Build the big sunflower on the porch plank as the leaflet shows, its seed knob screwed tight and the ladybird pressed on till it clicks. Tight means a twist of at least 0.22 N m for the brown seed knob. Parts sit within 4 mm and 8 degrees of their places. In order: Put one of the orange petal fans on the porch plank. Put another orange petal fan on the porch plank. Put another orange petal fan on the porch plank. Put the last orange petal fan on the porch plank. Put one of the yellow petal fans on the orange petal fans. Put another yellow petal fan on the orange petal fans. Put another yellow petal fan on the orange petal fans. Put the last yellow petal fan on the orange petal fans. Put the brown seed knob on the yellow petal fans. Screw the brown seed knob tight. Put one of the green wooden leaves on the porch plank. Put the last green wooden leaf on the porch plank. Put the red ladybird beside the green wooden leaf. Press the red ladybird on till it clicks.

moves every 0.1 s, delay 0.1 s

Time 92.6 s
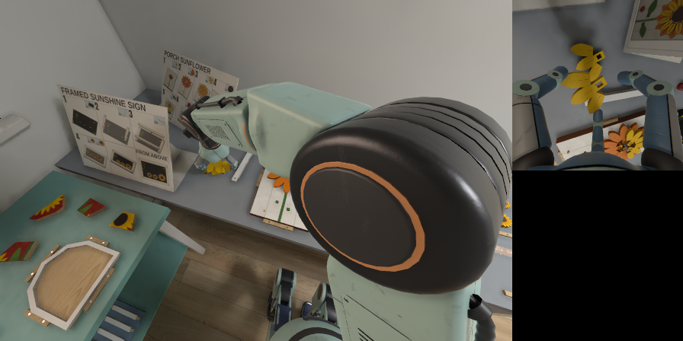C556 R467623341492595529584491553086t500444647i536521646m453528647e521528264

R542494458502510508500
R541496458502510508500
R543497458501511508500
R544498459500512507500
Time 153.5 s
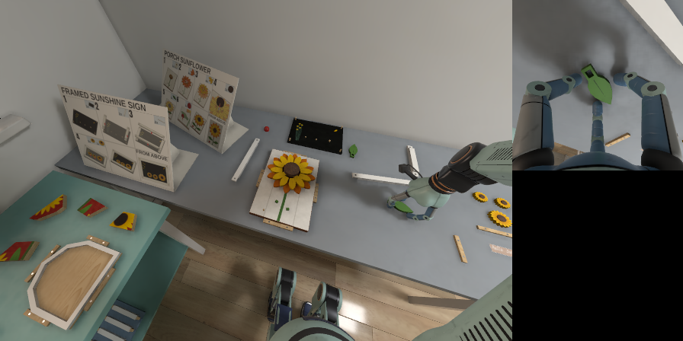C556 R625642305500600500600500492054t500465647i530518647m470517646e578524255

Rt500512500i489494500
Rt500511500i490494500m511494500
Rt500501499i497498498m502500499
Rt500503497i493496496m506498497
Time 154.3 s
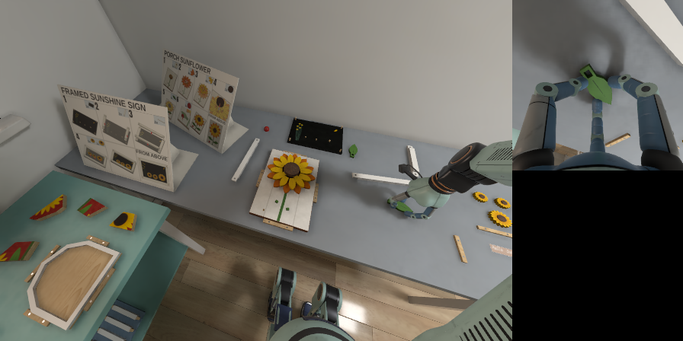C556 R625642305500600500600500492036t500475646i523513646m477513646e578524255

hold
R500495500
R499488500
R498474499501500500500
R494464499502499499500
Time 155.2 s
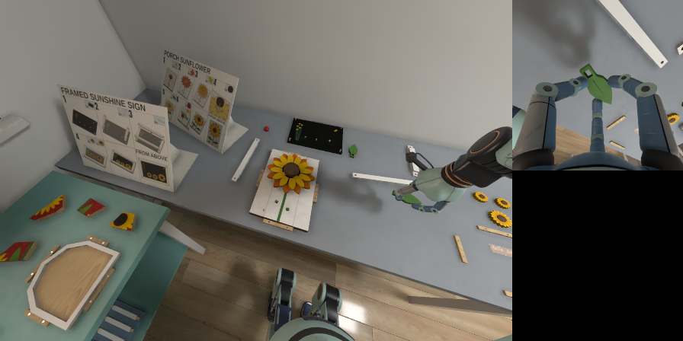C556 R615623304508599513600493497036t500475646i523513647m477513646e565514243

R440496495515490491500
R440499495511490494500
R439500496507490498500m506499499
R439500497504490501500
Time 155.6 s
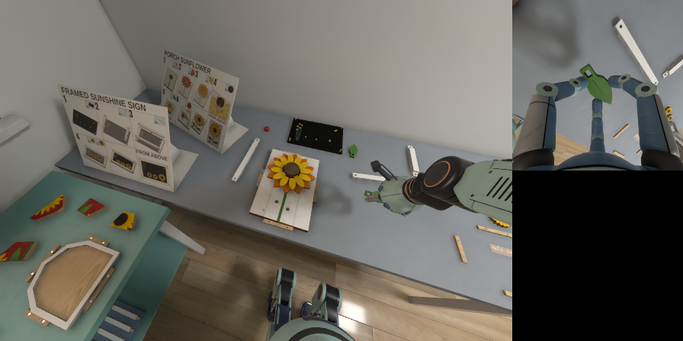C556 R589621303516593534598480509036t500475646i523513647m477513646e551506224

R440500498500489503500
R438501498496489504500
R438501498490490504500
R438502499486490504500
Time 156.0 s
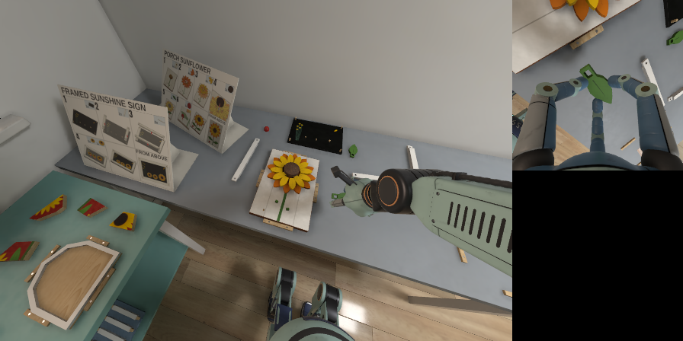C556 R564621302509593534596482524036t500475646i523513647m477513646e550505214

R440504500481490504500
R443508500479490504500
R456517500482492503500
R472524501487495503500
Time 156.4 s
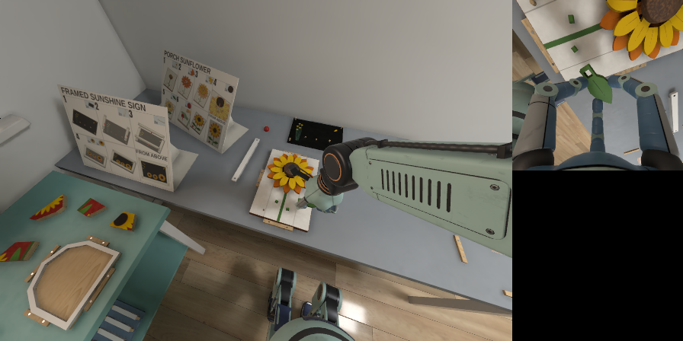C556 R539623301502599510591494540036t500475646i523513647m477513646e552507225

R485522501493498502500
R495516501
R500509499
hold
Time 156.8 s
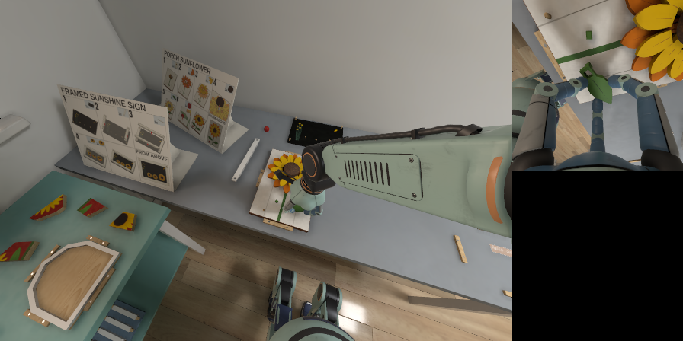C556 R533632300500600501590499543036t500475646i523513647m477513646e550510237

hold
hold
hold
R499500500499501500500
R498500500
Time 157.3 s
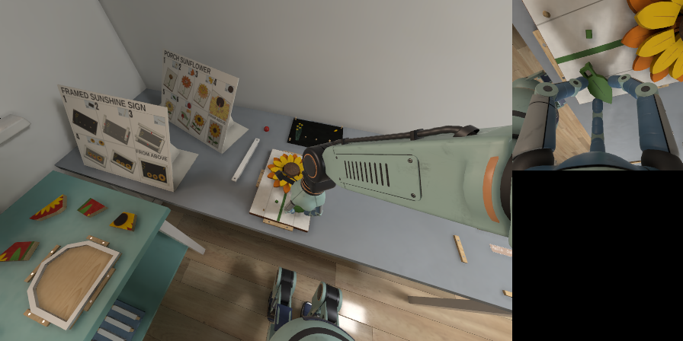C556 R533632300500600501590500543036t500475646i523513647m477513646e550510238

R498501501500502500500
R499502501500502500500
R500503500
R500504500
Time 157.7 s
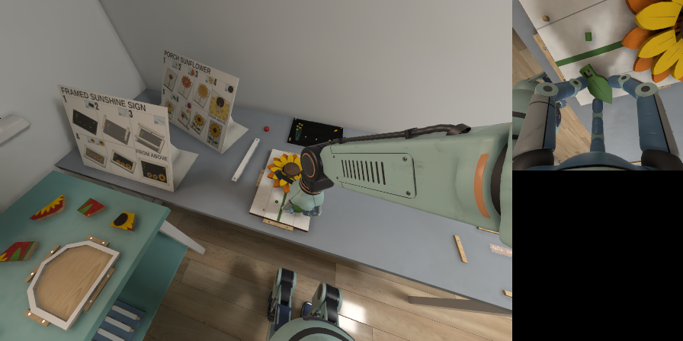C556 R533633301500600500591500540036t500475646i523513647m477513646e550510239

R500505500
R500506500
R500506500
R500505500
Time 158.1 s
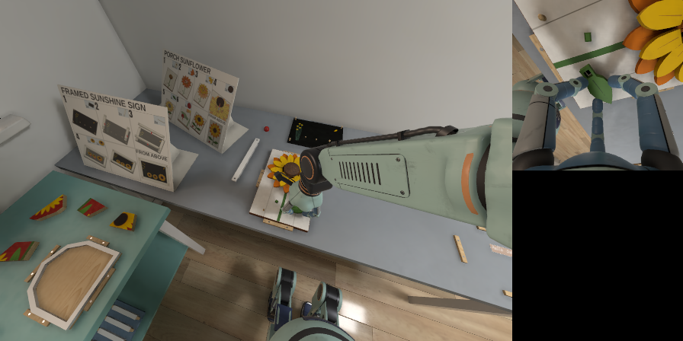C556 R533635301500600500591500540036t500475646i523513647m477513646e550511240

R500504500
hold
R500501500i491495496m506499498
hold
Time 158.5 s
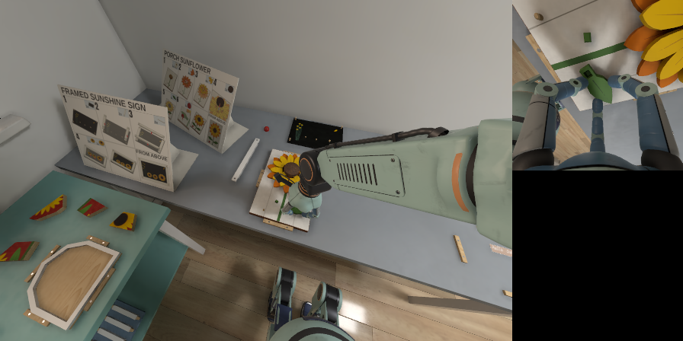C556 R533636301500600500591500541036t500475646i523513647m477513646e549511241

hold
hold
R500501500
R500502500t500503500i493497498m504499499
R500502500t500501500i498499500m502500500
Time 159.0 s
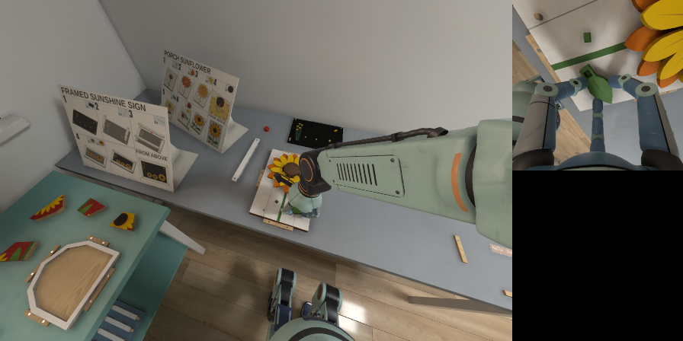C556 R533636301500600500591500541036t500475646i523513646m477513646e549511242

Rt500499500i501501500m499501500
Rt500497500i503501500m497502500
hold
Ri501501500
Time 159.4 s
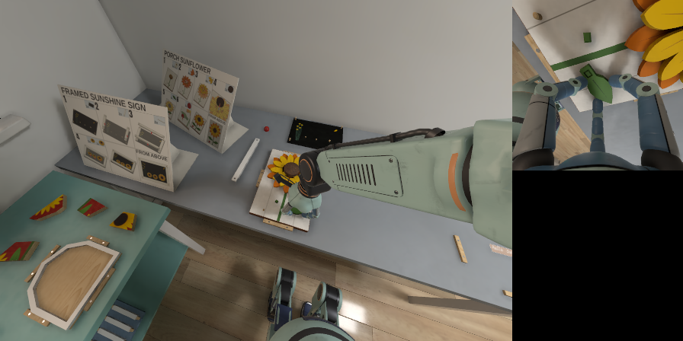C556 R533637301500600500591500541039t500474646i525514647m476514646e549511242

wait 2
Rm499501500
hold
R500498500i501500499m499501500
R500493500m499500500
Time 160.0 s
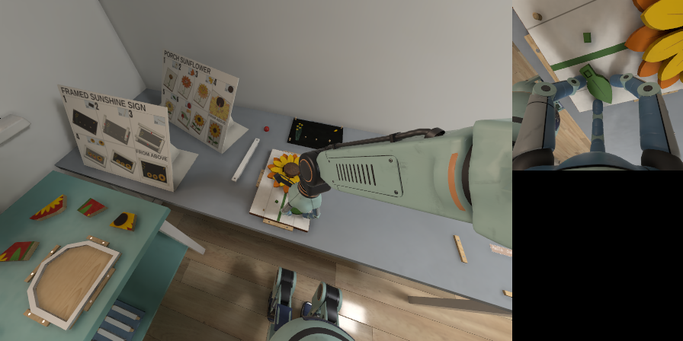C556 R533637301500600500591500541042t500472647i526514647m474515646e549511242

R501487500t500494500i505503500m496502500
R503476503502497499500t500493500i504503500
R507468507504493499500
R518469516510484498500
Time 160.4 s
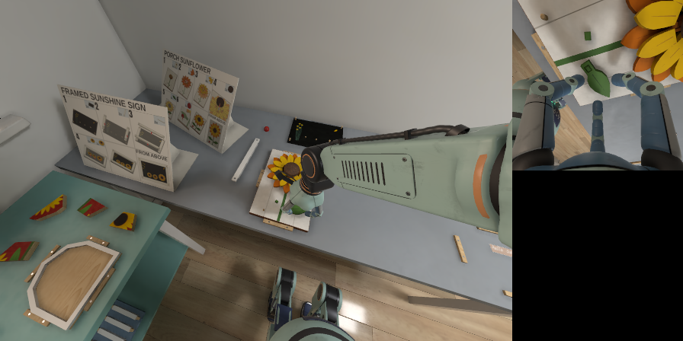C556 R534629302501600503590498543052t500467647i530517646m471517646e551509234

R529477525515475496500
R534486531518469493500
R537492535519467490500
R538496535516467487500
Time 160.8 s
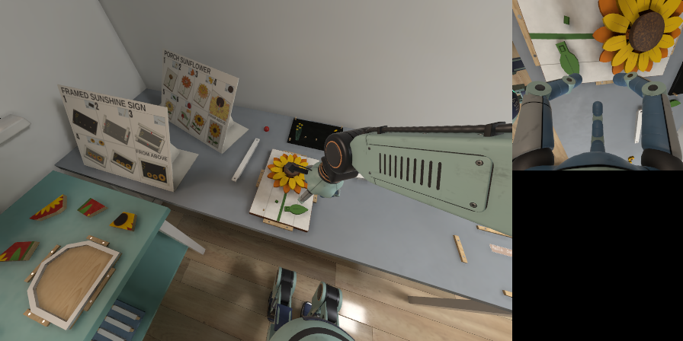C556 R544621312502598522571484568054t500465647i530517646m470518646e552507228

R539497536513467484500
R539498537509468482500
R539499538506468481500
R539500537503469480500
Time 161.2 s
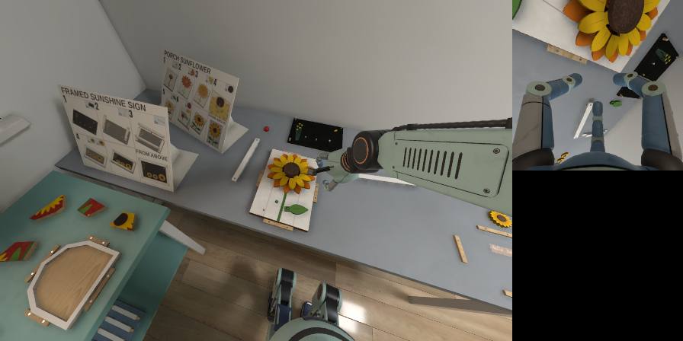C556 R561619328505591541525459588054t500465647i530517646m470518646e553509233

R541501538501468479500
R540502538496469481500
R540502540492468482500
R540503540487467486500
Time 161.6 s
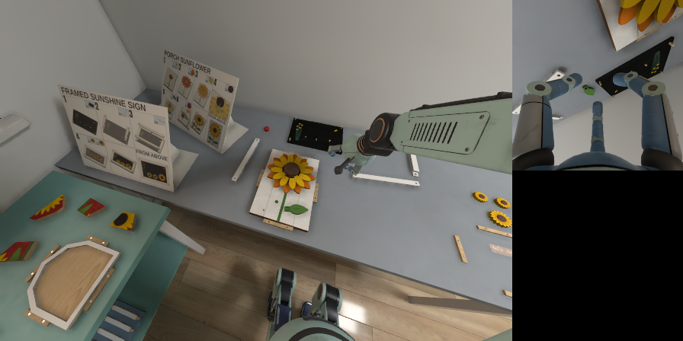C556 R578619344509589544471460587054t500465647i530517646m470518646e557514246

R537504537483469490500
R534505535481471493500
R529506531481474497500
R525509527482477499500
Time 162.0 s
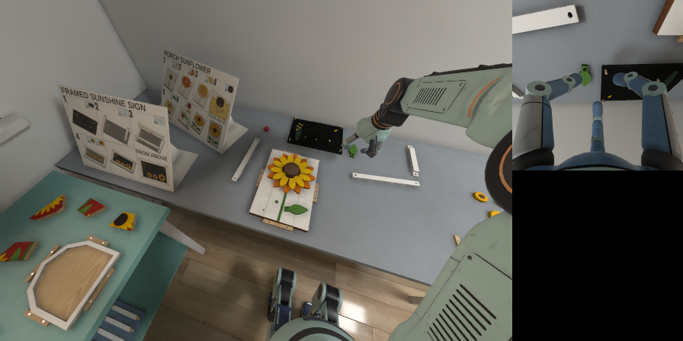C556 R594621359506597525429486569054t500465647i530517646m470518646e565528266

R521513523485481500500
R516519517489486501500
R511523512493490501500
R505521506497495501500
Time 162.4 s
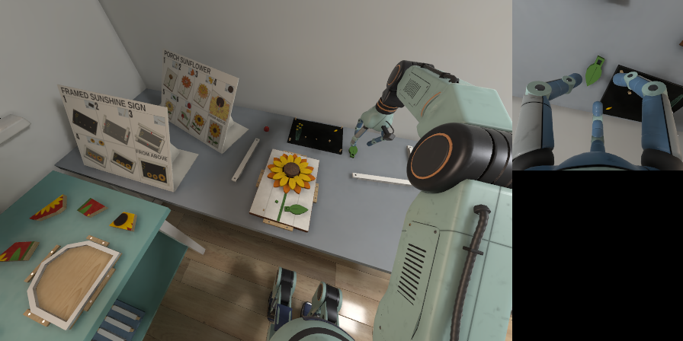C556 R603626368501600503412499547054t500465647i530517646m470518646e573552285

R501516502
R500508500
hold
R500500500
